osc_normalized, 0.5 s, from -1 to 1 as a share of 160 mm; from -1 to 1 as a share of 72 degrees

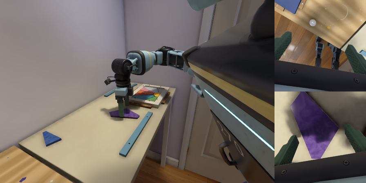R 421 -335 29, -1 1 -100, -7 -100 -1, 94. L 523 207 272, 0 0 -100, 0 -100 0, 110. Base. Camera 306 192 336, 9 -92 -37, -100 -9 -1

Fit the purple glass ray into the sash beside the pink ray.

[-0.002, 0.000, -0.061, 0.000, 0.000, -0.003, -0.71, 0.000, 0.000, 0.000, 0.000, 0.000, 0.000, -1.00, 0.000, 0.000, 0.000]
